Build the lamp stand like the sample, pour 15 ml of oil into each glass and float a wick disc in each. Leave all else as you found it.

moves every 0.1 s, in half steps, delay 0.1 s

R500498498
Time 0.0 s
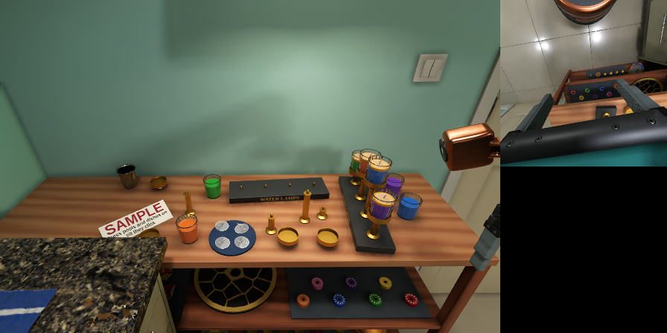C532 R603590324500600500400500493110

E492506
E470522
E438545
E405569
E378589
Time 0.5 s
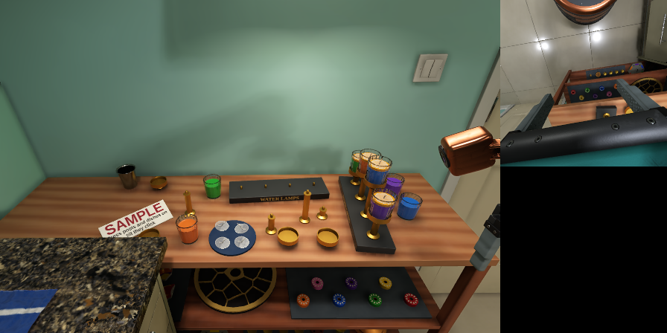C532 R603590324500600500400500493110

E360602
E353607
E359603
E377590
E405569
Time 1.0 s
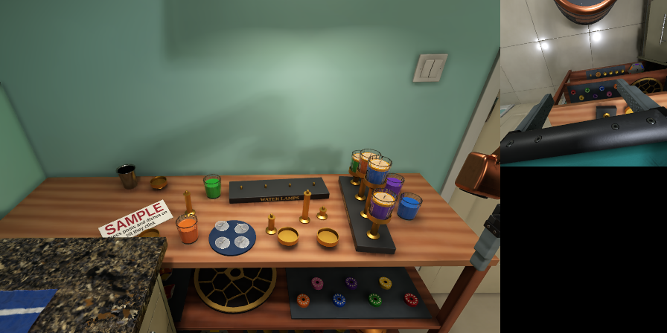C532 R603590324500600500400500493110

E440543
hold
hold
hold
hold
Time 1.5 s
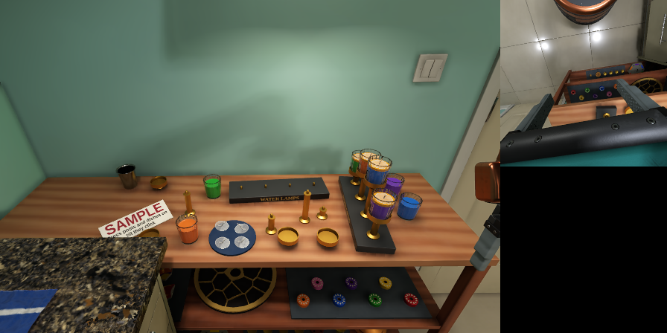C532 R603590324500600500400500493110

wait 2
R486492503
R471484510502500500500
R450472521504502500500
R434462529506502500500
R415452538506502500500
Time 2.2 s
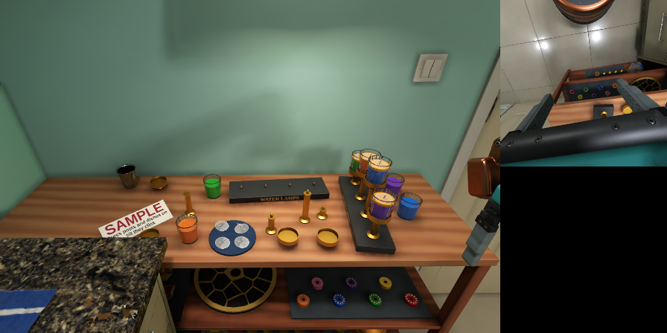C532 R599588326500600500400500493110

R403446544508502501500
R395442548508502500500
R393442548508502500500
R393442548508502502500
R393442549508502502500
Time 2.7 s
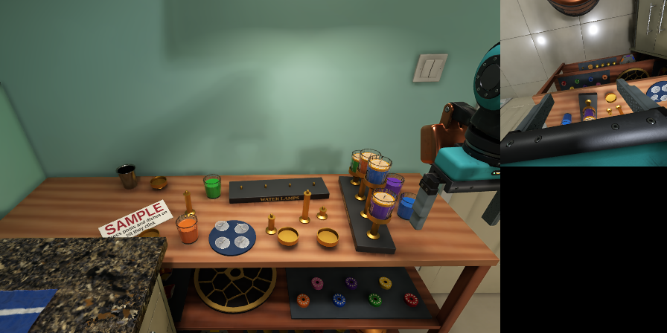C532 R579577336501600506400501495110

R394442549508502502500
R394442549508502502500
R394442550508502502500
R394442548508502500500
R394442548506502500500
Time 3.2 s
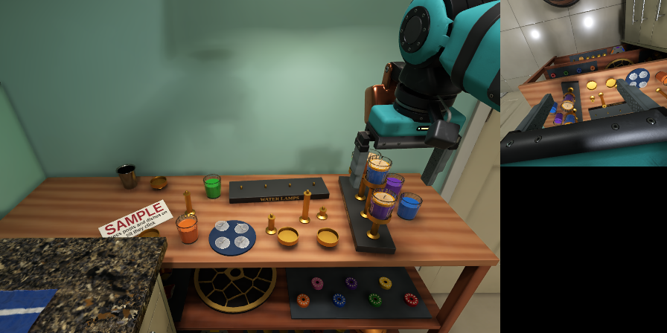C532 R556564347500599511400500496110

R394442549508502500500
R395442549508504502500
R393442547508504502500
R393442548508502502500
R393442549506502500500
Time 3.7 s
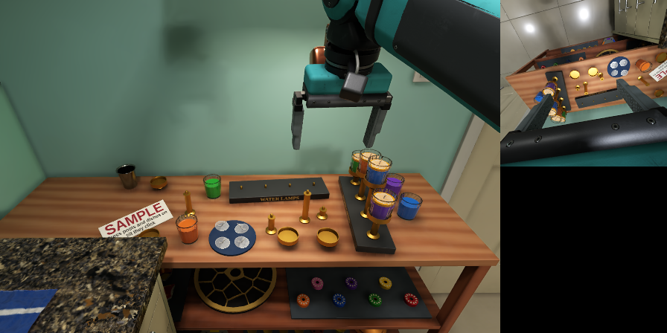C532 R535553357500599516400500498110

R396442549508502500500
R396442549508502500500
R398442548508502502500
R398442546506502502500
R406448544506502502500
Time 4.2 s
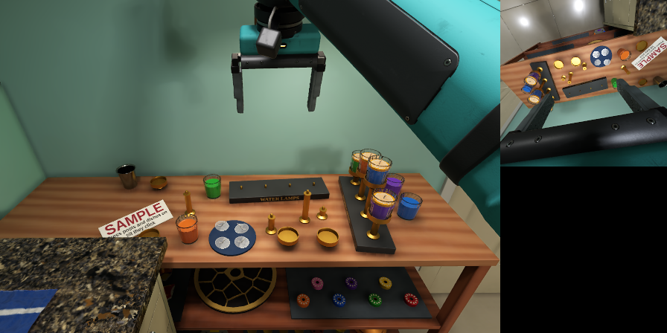C532 R512541367501598521400501500110

R418454539506502500500
R438464529
R458474519
R480484510502500500500
hold
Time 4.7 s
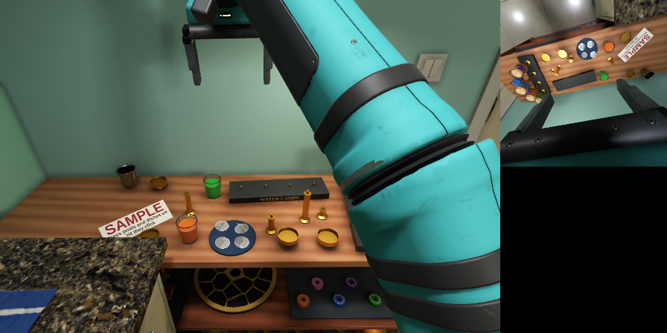C532 R492531377501597525400500502110

hold
hold
hold
hold
hold
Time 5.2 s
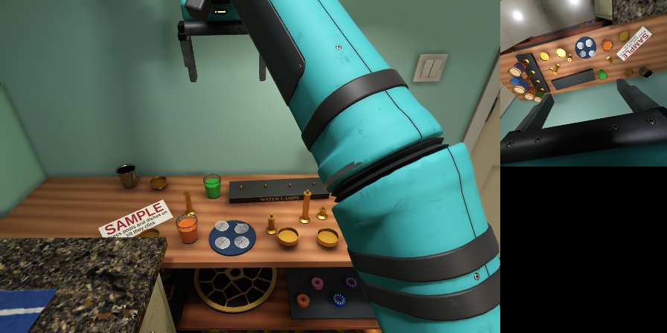C532 R491530377501597526400500502110

R504496496
R506494496
hold
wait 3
B504501500
B513503500
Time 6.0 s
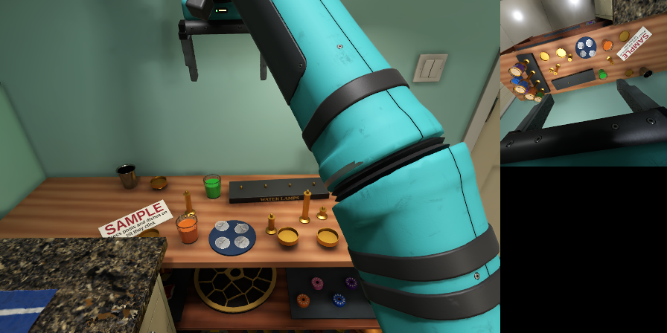C532 R492530377501597526400500502110

B525505500
B536507500
B545508500
B551510501
B555511501
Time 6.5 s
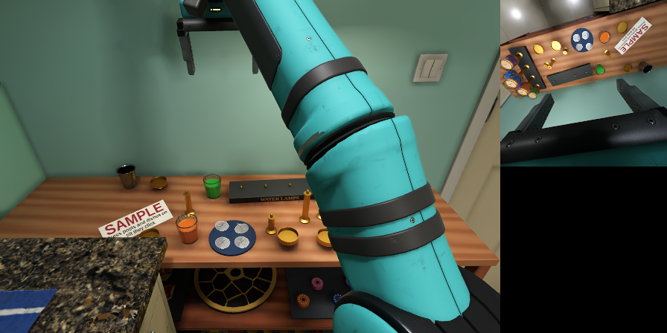C532 R488530392501597526400501502110

B557511500
B555510500
B551510500
B545509500
B537507500
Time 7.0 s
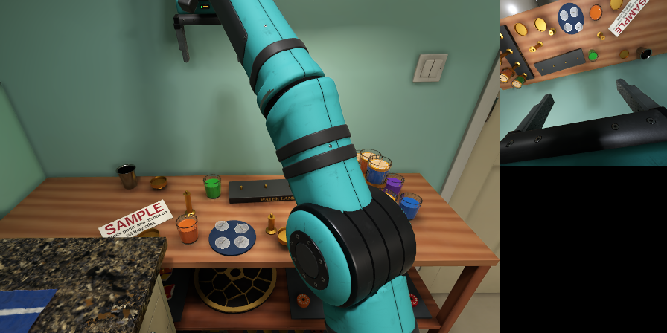C532 R480530421501597526400501501110

B526505501
B515503501
hold
hold
hold
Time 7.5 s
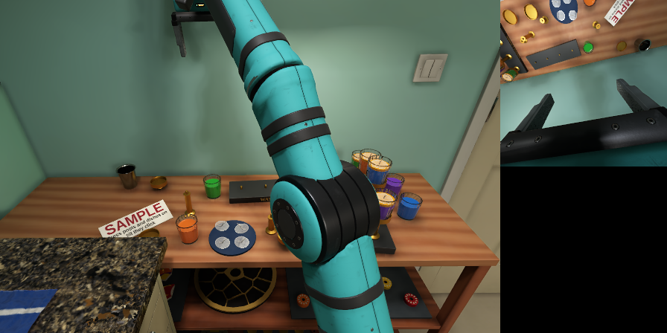C532 R476530433501597526400501501110

hold
hold
hold
hold
R498512496500500500497
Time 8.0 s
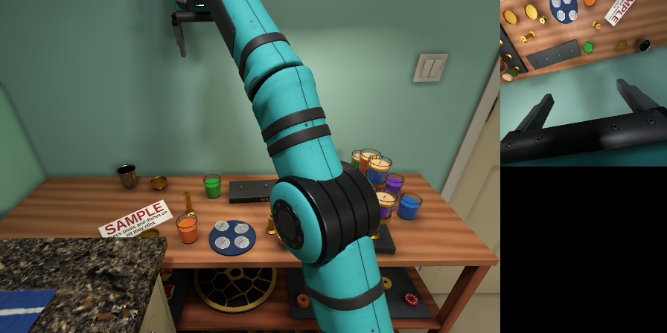C532 R476530433501597526400500501110

R492530494498500500490
R484558490496500500500
R478580488496500500492
R470604488494500500500
R466618486494500502492
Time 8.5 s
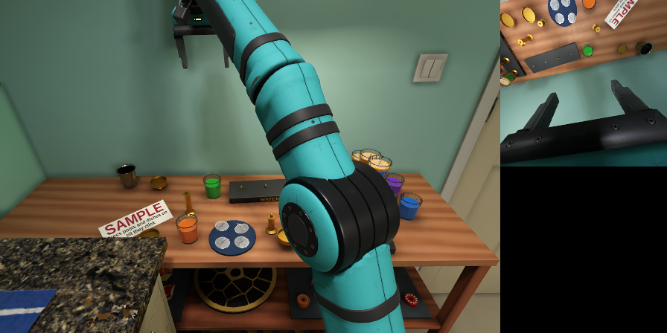C532 R473539432501597524400501501092

R464626486492500502500
R466626486492500502492
R466626486
R464626486494500500492
R464626484492498500500
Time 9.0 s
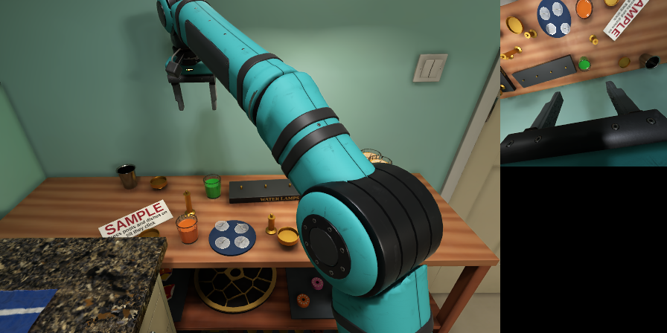C532 R465566430501598519400500501076

R464626486492498502491
R466628488492500502500
R466626486492500502492
R464626486494500500500
R464626486494500500496
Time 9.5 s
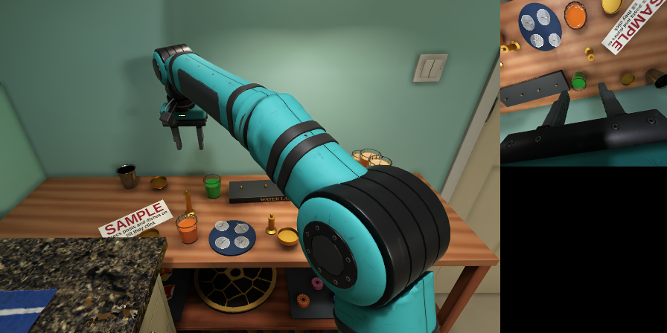C532 R457594427500599513400500501051

R470618488494500500500
R478604490
R486578494496500502500
R492554496
R496528498
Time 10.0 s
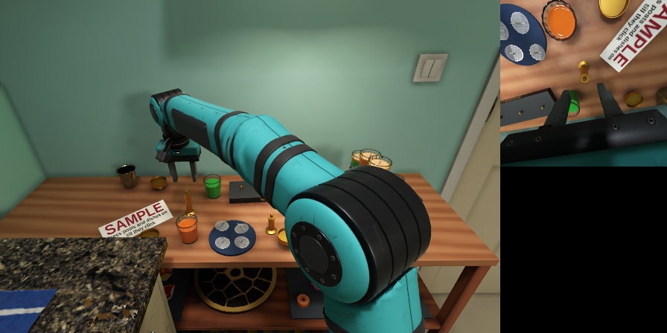C532 R451617426500600510400500501047

R500512498
hold
hold
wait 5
R502508500
R502520500
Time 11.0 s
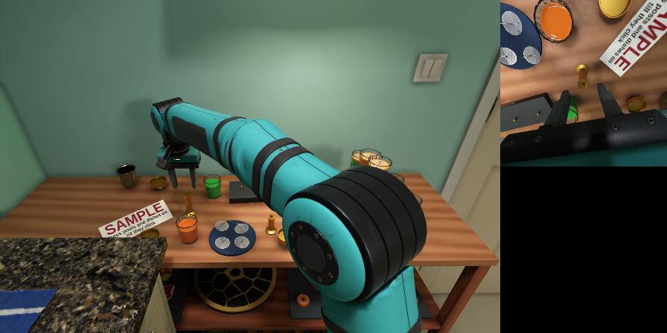C532 R450623425500600509400500501047

R502538500
R502550500
R502558500
R502556502
R502546500
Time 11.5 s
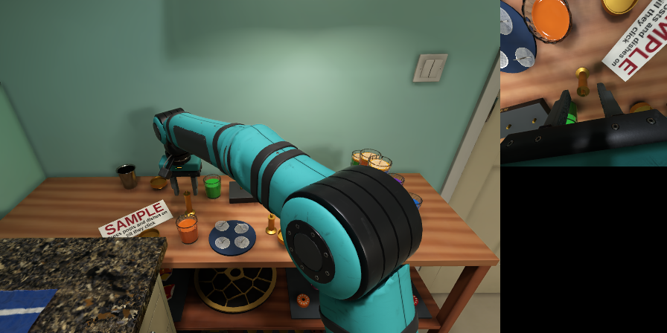C532 R450631426500600509400500501047

R502534500
R502518498
hold
hold
R502496498500500500460
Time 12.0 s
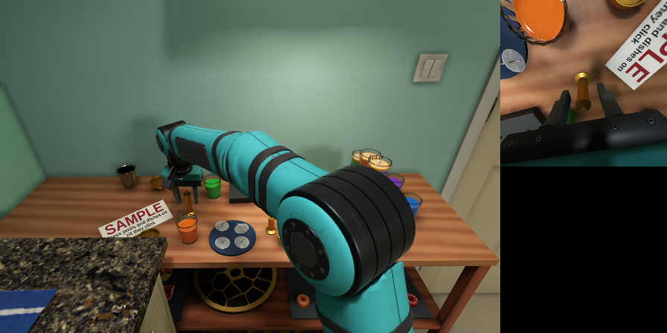C532 R450639426500600509400500501047

hold
hold
hold
hold
hold
R502482498
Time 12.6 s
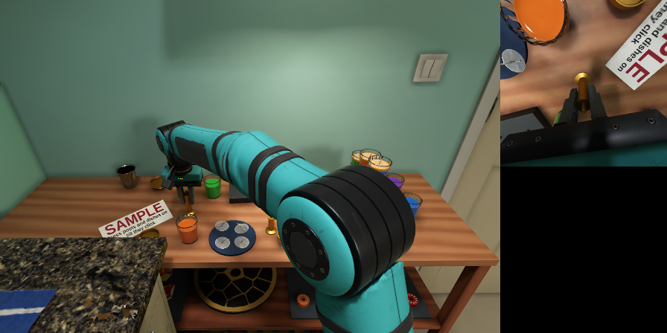C532 R450639426500600509400500501018

R504468498
R512450496
R526442494
R550444492500498500500
R572452492
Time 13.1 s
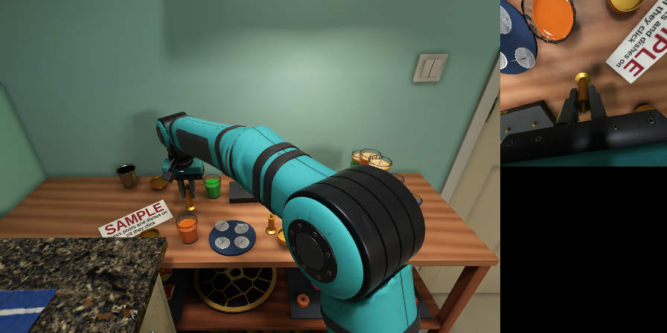C532 R452631426500600509400500501018

R596464496500496500500
R612470502
R622476515500496500500
R622476525
R619476538500496498500
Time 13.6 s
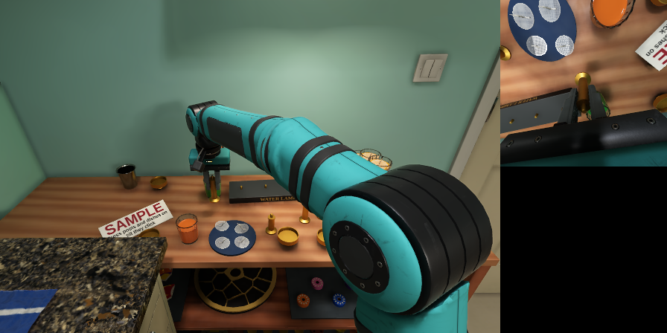C532 R474625427499600508400499498018

R617476548
R613476559500496498500
R608480568
R601482572502496500500
R593486572
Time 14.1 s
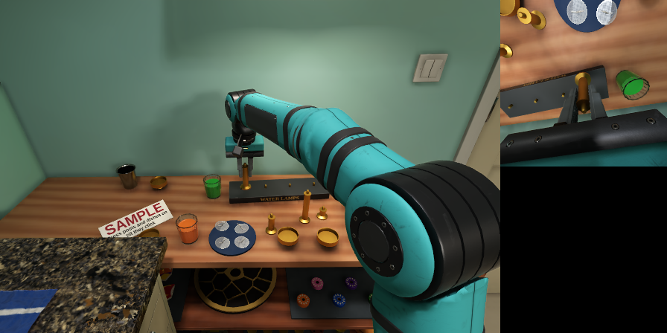C532 R496621437500600508400500496018

R577498564
R559510551
R538520534
R523522517
R510516507
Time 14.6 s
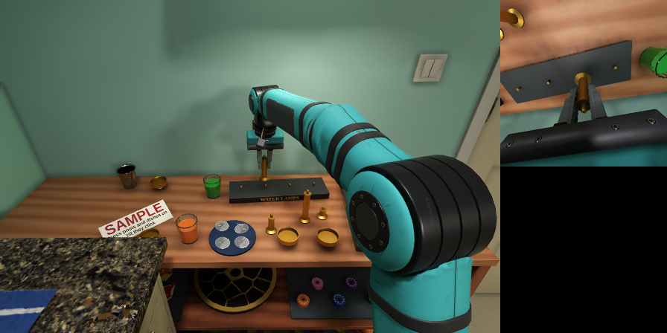C532 R512623451499600509400500495018

hold
R502500498500498500500
hold
R500496498
hold
hold
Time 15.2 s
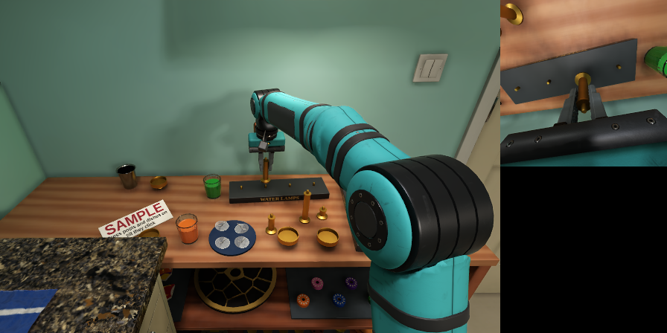C532 R512625451499600509400500494018

hold
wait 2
R502504498
R502512498
R502520498
R502524498
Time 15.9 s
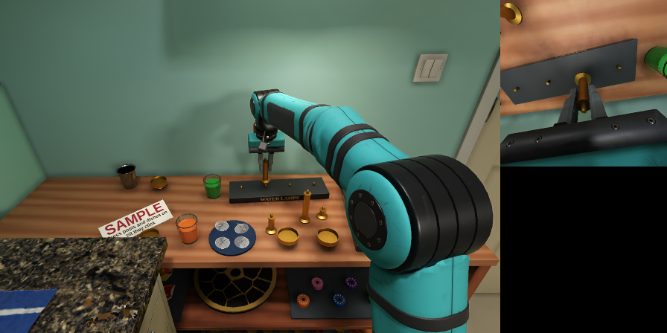C532 R512626451499600509400500494018

R502524498
R502520498
R502516498
R500512498
R500506498
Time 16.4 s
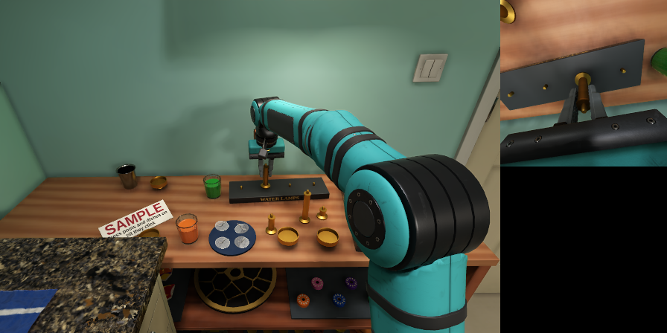C532 R512631451500600509400500494018

hold
hold
R500506498
R500514498
R500520500
R500524500
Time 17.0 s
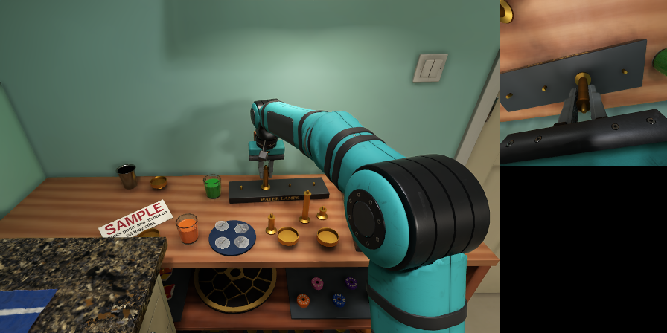C532 R513632451499600509400500494018

R500528500
R500530500
R500532500
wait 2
R500522500
R500510500
R500500500
R500492498
R500490498
hold
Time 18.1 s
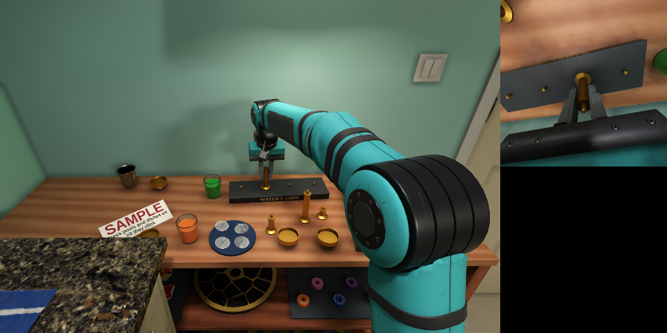C532 R513632451499600509400500494018

hold
R502494496
hold
hold
hold
R502496498
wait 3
R502496498500500500520
hold
hold
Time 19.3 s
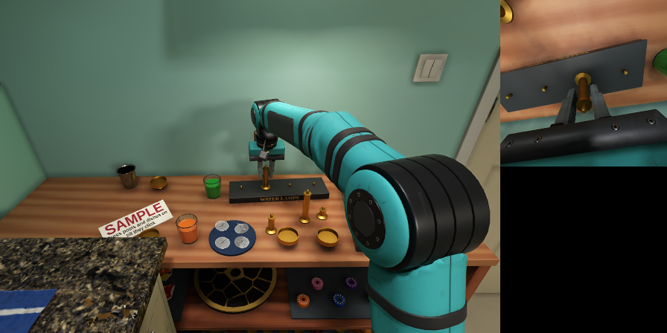C532 R513632451499600509400500494024

R500498498
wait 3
R500480498
R500460498
R500432496
R502416492
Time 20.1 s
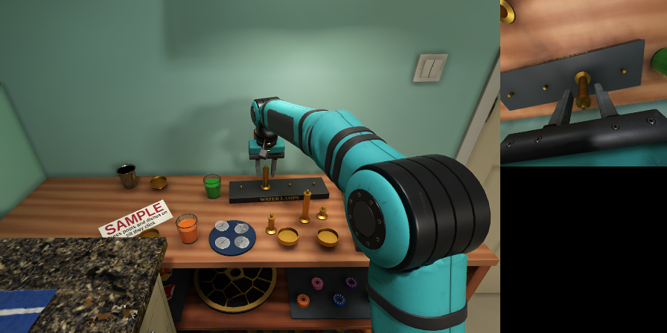C532 R512631451499600509400500494038

R503416486
R503430476500498500500
R502454462500496500500
R504476444500494500503
R504498420500490500500
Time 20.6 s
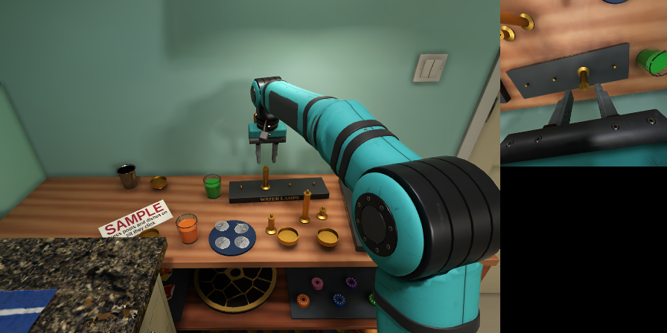C532 R513615447499600509400500493038

R506514400500488500500
R507524384500486500500
R506528376500486500504
R507530374500486500500
R507530378500484500500
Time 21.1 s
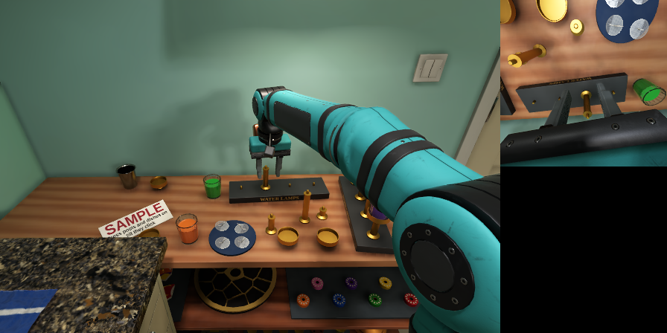C532 R513618427499600509401500484045

R505532393500486500500
R505534415498490500500
R502536445498494500500
R503534470
R501522488
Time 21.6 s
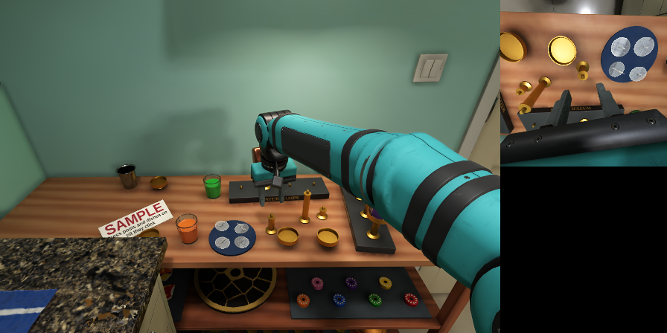C532 R514625406498600509403500476045

hold
R501500498
hold
hold
R501510498
R500526500
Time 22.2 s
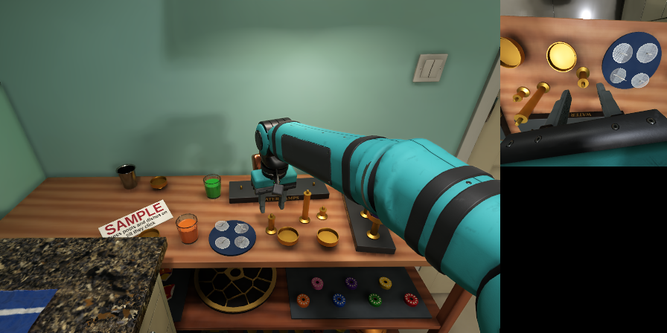C532 R514629404498600508403500475045

R500544500
R500556500
R502552501
R502540501
R502522499
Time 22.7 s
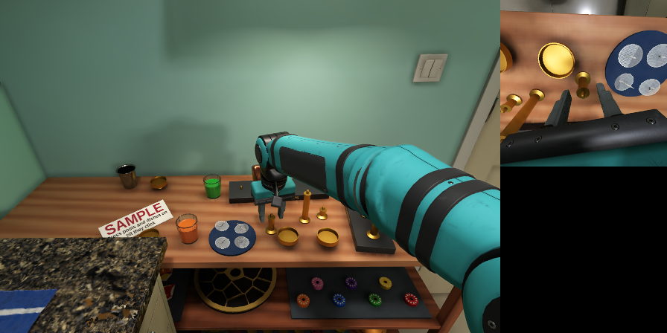C532 R514639405498600508403500475045

R501508498
hold
R501498498501500502461
hold
hold
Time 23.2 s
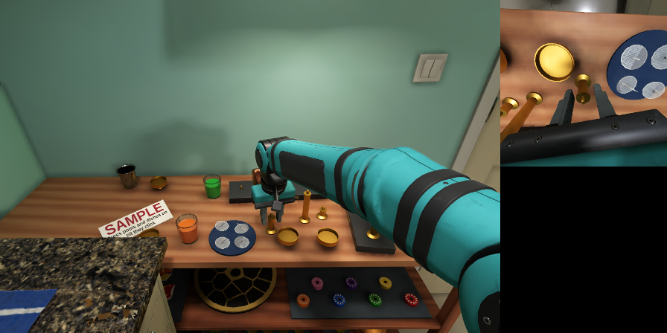C532 R514641405498600509403500475024

R501498498500500500500
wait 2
R501482498
R504466501
R510448509
R520440520500502500500
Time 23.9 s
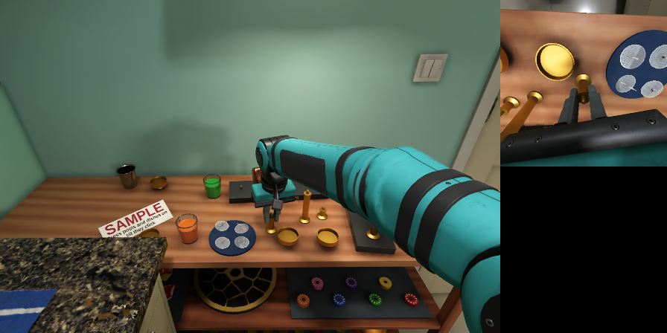C532 R514640405498600508403500475018

R537446539500506500500
R553456559500508500500
R569466579500510500500
R579472592500510500500
R585474598500512500500
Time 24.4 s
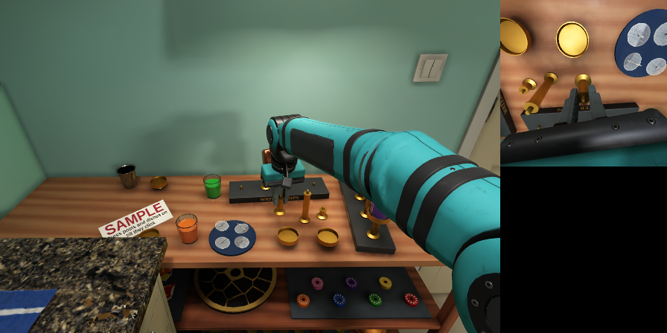C532 R523629414498600508402499479018

R586476601502512500500
R586476599502512498500
R585476599502512498500
R583478597500512498500
R579480591500510500500
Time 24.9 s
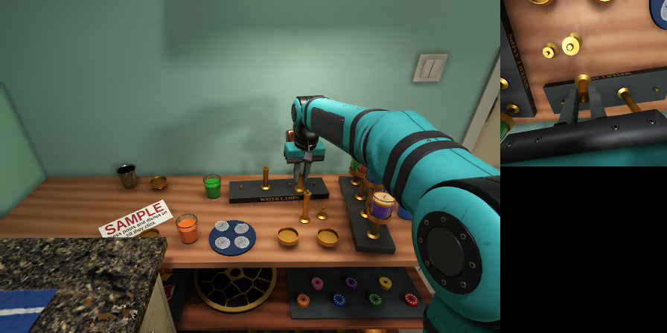C532 R541624436498600509401499487018

R566492576500508500500
R551506557502506500500
R531520537
R517524519502504498500
R508520507
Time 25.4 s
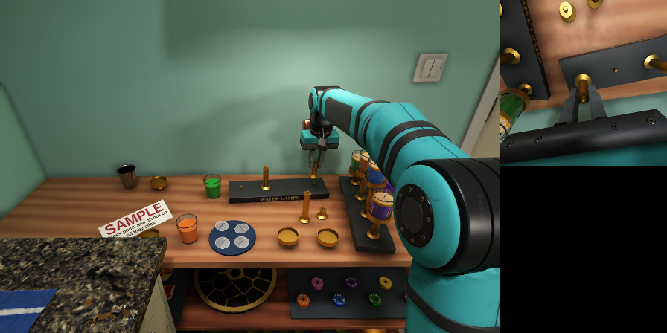C532 R554624452498600509400499493018

hold
R500500500500500500500
hold
hold
hold
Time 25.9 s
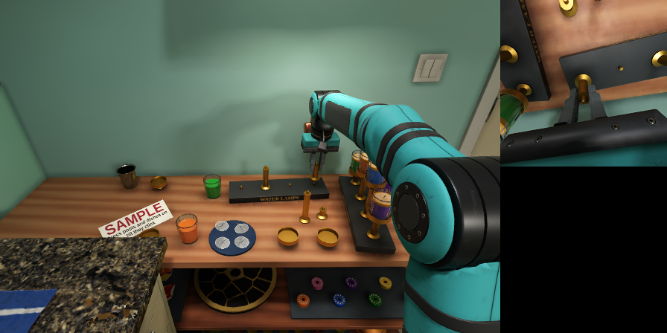C532 R555627453499600509400500495018

R500502498
R500510498
R500520498
R500524498
R500524498
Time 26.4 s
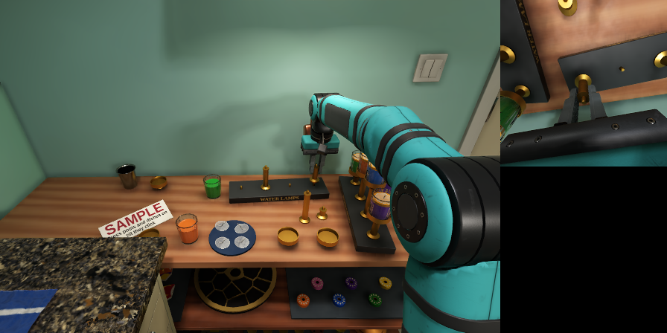C532 R555629453499600509400500494018

R500522498
R500518498
R500512498
hold
R498500498
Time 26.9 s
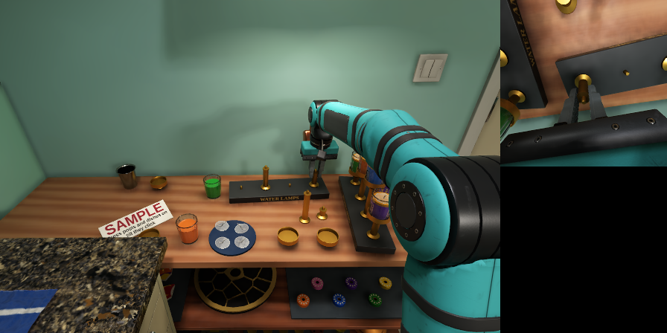C532 R555634453499600509400500494018

hold
hold
R500508498
R500514498
R500520498
R500524500
